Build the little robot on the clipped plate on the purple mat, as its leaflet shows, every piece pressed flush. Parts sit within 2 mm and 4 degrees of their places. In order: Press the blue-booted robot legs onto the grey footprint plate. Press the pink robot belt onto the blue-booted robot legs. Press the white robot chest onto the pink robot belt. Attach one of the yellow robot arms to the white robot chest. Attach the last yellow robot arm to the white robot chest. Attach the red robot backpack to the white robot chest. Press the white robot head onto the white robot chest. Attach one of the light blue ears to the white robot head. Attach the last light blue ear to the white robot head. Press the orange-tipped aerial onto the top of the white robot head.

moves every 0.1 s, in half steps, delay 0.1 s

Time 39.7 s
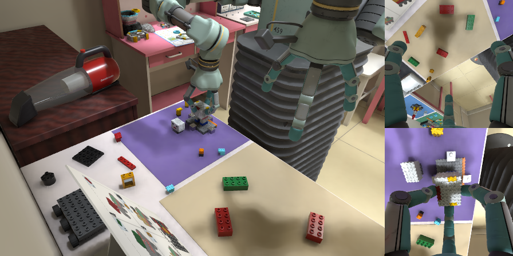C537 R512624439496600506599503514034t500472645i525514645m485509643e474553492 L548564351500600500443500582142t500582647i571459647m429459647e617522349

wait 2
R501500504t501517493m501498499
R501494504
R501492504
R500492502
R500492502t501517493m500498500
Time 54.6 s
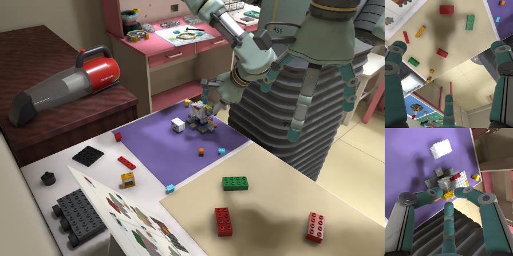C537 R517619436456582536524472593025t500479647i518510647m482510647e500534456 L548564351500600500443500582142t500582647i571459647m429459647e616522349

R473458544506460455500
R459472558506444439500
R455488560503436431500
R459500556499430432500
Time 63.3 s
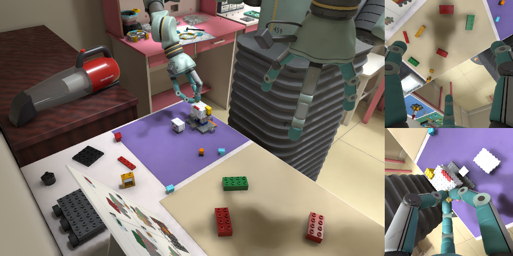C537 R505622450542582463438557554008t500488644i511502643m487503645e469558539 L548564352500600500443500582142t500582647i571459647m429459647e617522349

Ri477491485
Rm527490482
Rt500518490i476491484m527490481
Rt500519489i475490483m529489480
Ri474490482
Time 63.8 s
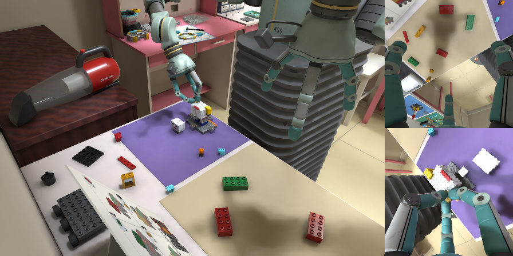C537 R505622450543582462438557554008t500488644i510501643m487502645e469558540 L548564352500600500443500582142t500582647i571459647m429459647e616522349

R506522501t500515492i480492487m523491486
R506508501t500505497i493497496m508497496
R504494501t500499500i501500500m500501500
R502488502t500498500i502502500m498501500
R498486502502500500500t500499500i500501500m500501500
R486478504t500498500i500501499m499500499
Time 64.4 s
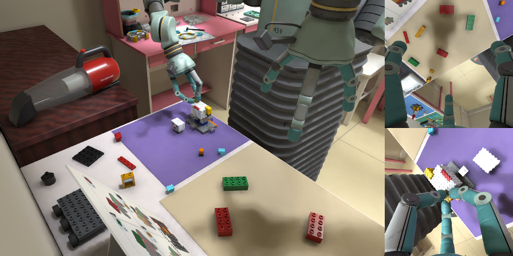C537 R505622450543583464438556555012t500486644i513502644m485503645e469557539 L548564351500600500443500582142t500582647i571459647m429459647e617522349

R468472504502504500500t500493501i506505501m494505500
R441472493514522496500t500491502i509508502m491509501
R421480482529542490500t500492502i508508503m493509501
R422490472541564487500t500495501i505506502m497506501
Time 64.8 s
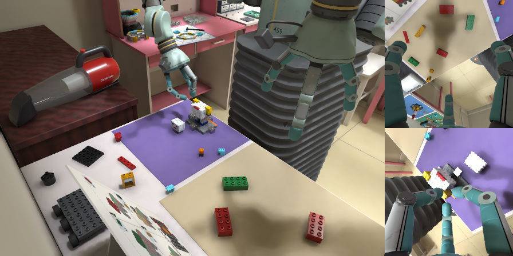C537 R498618449541584464443555561026t500479645i518507645m479509646e469555540 L548564352500600500443500582142t500582647i571459647m429459647e617522349

R432496472547574486500t500497501e492466438
R444500475547580488500i502502501
R446500475545582490500
R448502474543584492500t500499500i501501500
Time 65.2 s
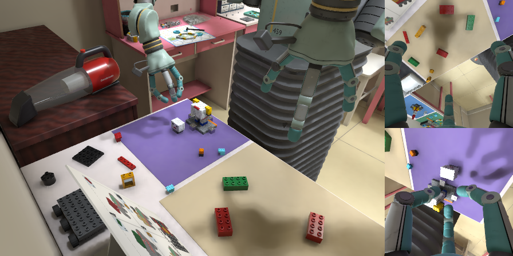C537 R485618444534589472481536591034t500475646i522512646m477513646e468550531 L548564351500600500443500582142t500582647i571459647m429459647e617522349

R446504475542586495500
R448508474538588495500i500501500
R446508475536590497500
R448510474534590500500
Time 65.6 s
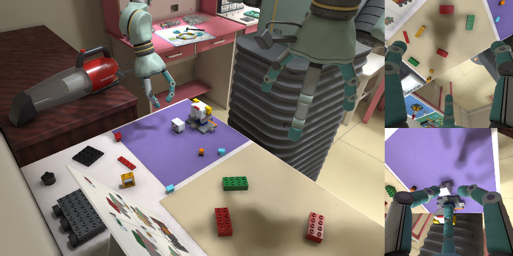C537 R475619439523595480538510592036t500474646i522513646m477513646e468545519 L548564351500600500443500582142t500582647i571459647m429459647e617522349

R448510474533590502500
R450510472529590502500
R450510472527592505500
R450512472525592507500
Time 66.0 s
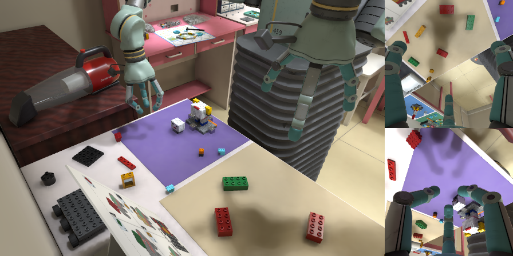C537 R465621434514598488580496559036t500474646i522513646m477513646e470544508 L548564351500600500443500582142t500582647i571459647m429459647e617522349

R450514472523592509500
R446518471522592511500
R442520469518588512500
R437528468511566511500
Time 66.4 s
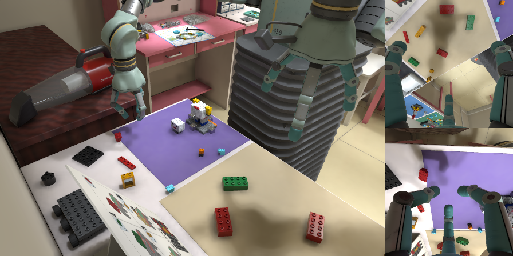C537 R457624429505600496599496514036t500474646i522513646m477513646e472545498 L548564351500600500443500582142t500582647i571459647m429459647e617522349

R437534468507540507500
R452532474502518504500
R470526486
R489514495
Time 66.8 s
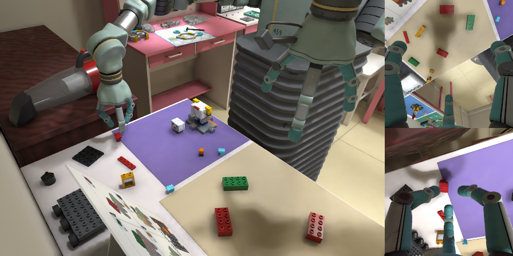C537 R446631423501600500599499489036t500474646i522513646m477513646e477552484 L548564351500600500443500582142t500582647i571459647m429459647e617522349

R496504502
hold
hold
hold
R500508502
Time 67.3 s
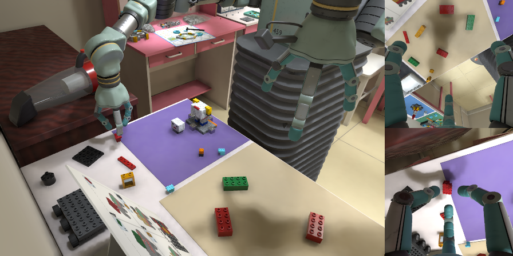C537 R446631422500600500599500489036t500474646i522513646m477513646e477553483 L548564351500600500443500582142t500582647i571459647m429459647e617522349

R498516502500502500500
R498526502500504500500
R498528502
R500526502
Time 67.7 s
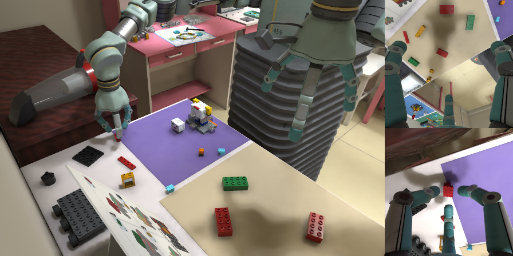C537 R445635422500600500599500487036t500474646i522513646m477513646e478556482 L548564351500600500443500582142t500582647i571459647m429459647e617522349

R502522502
R502514502
R501508504
hold
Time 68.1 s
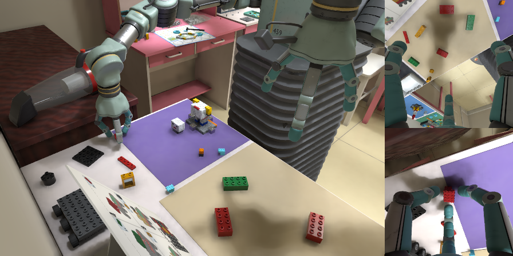C537 R445639422500600500599500487036t500474646i522513646m477513646e479558481 L548564351500600500443500582142t500582647i571459647m429459647e617522349

hold
hold
Rt500505500i496498500m504498500
hold
Ri496498500m504498500
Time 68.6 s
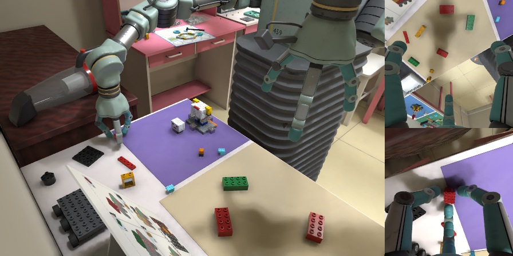C537 R445639422500600500599500487032t500476646i521512647m479512646e479559481 L548564351500600500443500582142t500582647i571459647m429459647e617522349

Rt500505500i496497500m504498500
Ri496497500m504498500
Rt500505500i496497500m504498500
Rt500501499i498499499m501500499
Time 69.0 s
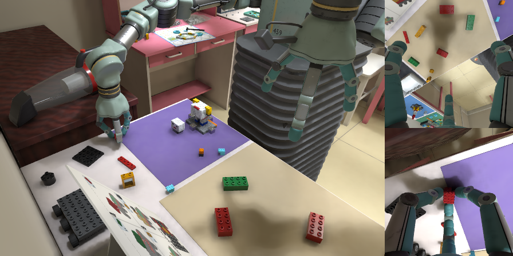C537 R445639422500600500599500487023t500481647i517510647m483510647e479559481 L548564351500600500443500582142t500582647i571459647m429459647e617522349

Rt500503498i495497497m504498498
hold
Ri496497498m503498499
Rt500503499i498497499
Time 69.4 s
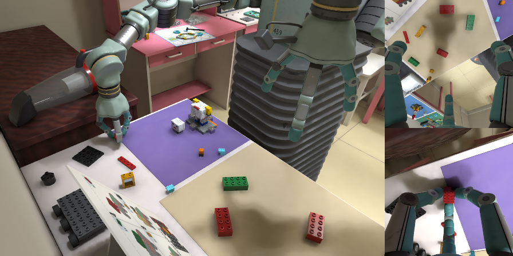C537 R445639422500600500599500487021t500481646i516510646m484509646e479559481 L548564351500600500443500582142t500582647i571459647m429459647e617522349

hold
hold
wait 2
R504496503
hold
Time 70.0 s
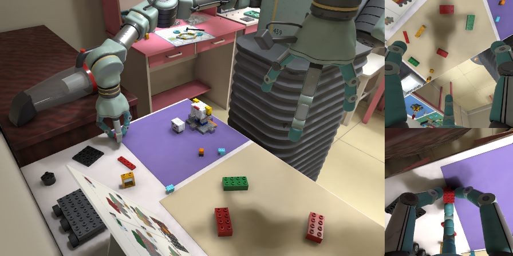C537 R445639422500600500599500487022t500481646i516510646m484509646e479559481 L548564351500600500443500582142t500582647i571459647m429459647e617522349

hold
hold
R507484505498508502500
R514472502498518502500
R522466501498544502500
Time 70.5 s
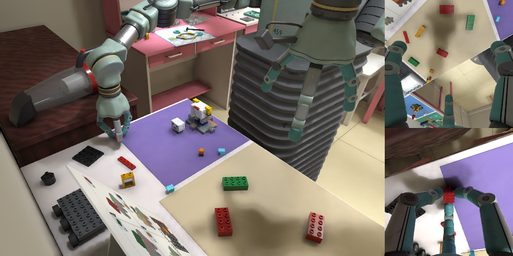C537 R445639422500600500599500486022t500481646i516510646m484509646e478558481 L548564351500600500443500582142t500582647i571459647m429459647e617522349

R530470498500568500500i498496499m501498499
R536478497500586500500
R538484495500592500500
R540490495498592500500
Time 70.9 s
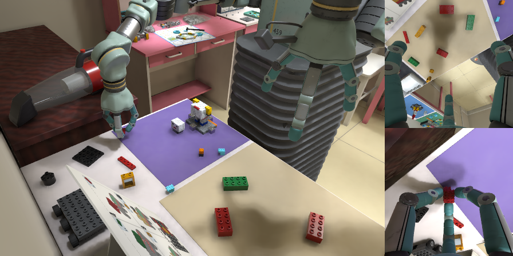C537 R449634422499600500589501454022t500481646i517509647m484509646e477554484 L548564351500600500443500582142t500582647i571459647m429459647e617522349

R540496497498594500500
R538500497498594500500
R538504497498592500500
R534510496498580500500
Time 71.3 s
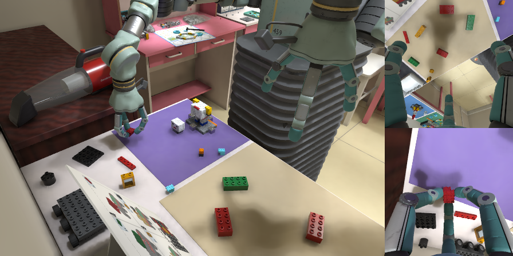C537 R457633420498600500544500410022t500481646i517509647m484509646e476553486 L548564351500600500443500582142t500582647i571459647m429459647e617522349

R532516496498564500500
R522520499500540500500
R516522500500520500500
R508518501
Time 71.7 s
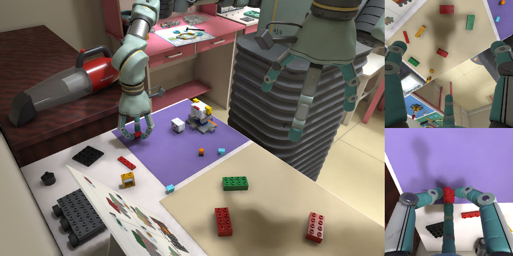C537 R461636419498600500511500401022t500481646i517509647m484509646e476554486 L548564351500600500443500582142t500582647i571459647m429459647e617522349

R504514501t500502499i497498499m500499500
Rt500501500i499499500
Rt500499500i501500500m499500500
R501498504t500498500i502501500m498501500
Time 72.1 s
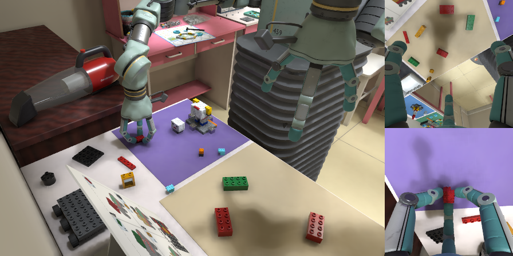C537 R462639419498600500509500400022t500481647i517510647m483509646e477556485 L548564351500600500443500582142t500582647i571459647m429459647e617522349

Rt500497500i503502500m497502500
Rt500496500i504502500m496503500
Rt500496500i504502500m496503500
Rt500497500
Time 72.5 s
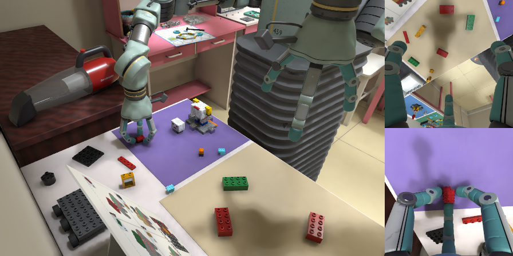C537 R462639419498600500509500400029t500477647i520511647m481510646e476556485 L548564351500600500443500582142t500582647i571459647m429459647e617522349

hold
hold
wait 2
R501488504496506497500t500498500i502502500m498502501
R499478508489512489500
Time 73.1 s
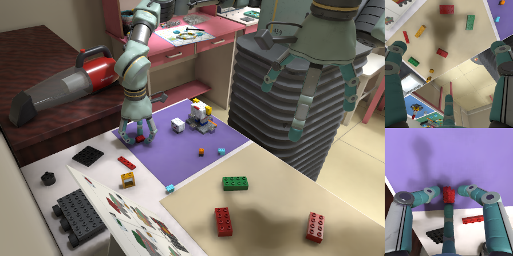C537 R462639419498600500509500400035t500474647i523513647m478512646e476556485 L548564351500600500443500582142t500582647i571459647m429459647e617522349

R496470513475524477500t500498500
R492470517465534464500
R489472522460542453500m499500500
R487472522459542449500
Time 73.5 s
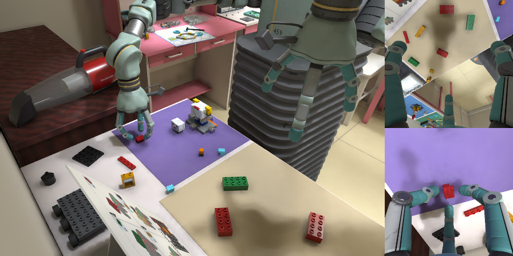C537 R462635421512598485492486401040t500472647i524514647m476514647e473557494 L548564351500600500443500582142t500582647i571459647m429459647e617522349

R487476522465538450500
R490480519473530459500
R496490513482518472500
R503500508490510485500
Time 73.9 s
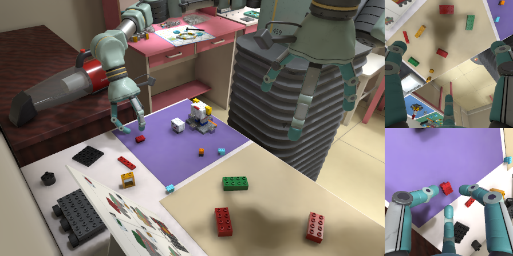C537 R460631423534585461464473411040t500472647i524514647m476514647e470566509 L548564351500600500443500582142t500582647i571459647m429459647e617522349

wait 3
R502498502500500500500
hold
hold
R504504498500498500500
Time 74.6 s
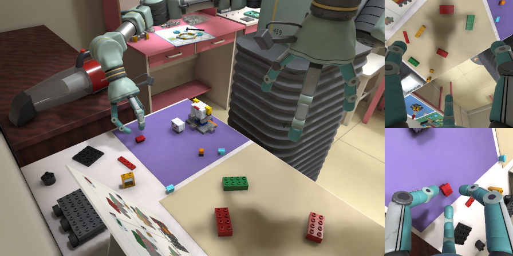C537 R460631423536584459462473412040t500472647i524514647m476514647e470568510 L548564351500600500443500582142t500582647i571459647m429459647e617522349

R505512493
R509522489500496500500
R511524489
R511522491
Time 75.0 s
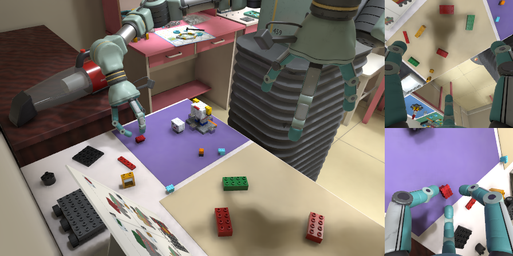C537 R461635422536584459463473411040t500472647i524514647m476514647e471570507 L548564351500600500443500582142t500582647i571459647m429459647e617522349

R511518493
R507512495
R506508497
hold
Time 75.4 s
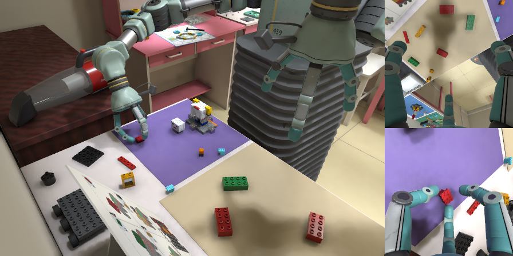C537 R462638420536584460463473411040t500472647i524514647m476514647e471571506 L548564351500600500443500582142t500582647i571459647m429459647e617522349

hold
hold
Rt500505500i495497500m505497500
hold
Rt500505500i495497500m505497500
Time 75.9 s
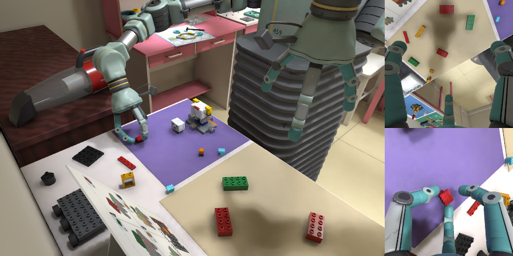C537 R462638420536584459463473411033t500476647i521513647m479512647e472572506 L548564351500600500443500582142t500582647i571459647m429459647e617522349

Rt500505500i494497500m505497500
Rt500501500i494497500m501499500
Ri494497499m501499499
Ri494496499
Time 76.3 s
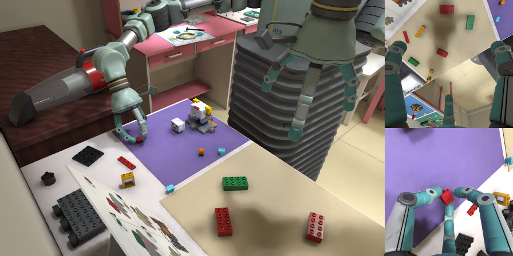C537 R462638420536584459463473411027t500477647i516510647m480512648e472572506 L548564351500600500443500582142t500582647i571459647m429459647e617522349

Ri495497499
Ri496497500
Ri496497500
Ri496497500
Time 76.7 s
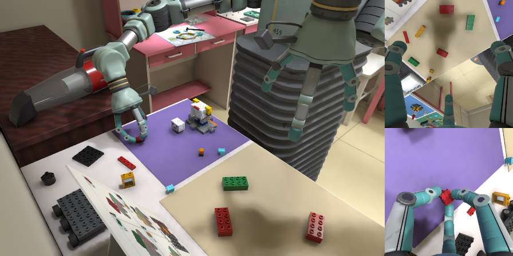C537 R462638420536584459463473411023t500477647i510506647m480512647e472572506 L548564351500600500443500582142t500582647i571459647m429459647e617522349

Ri495497500
Rt500502499i499500499m502499499
Rt500505498i497498498m505497498
hold
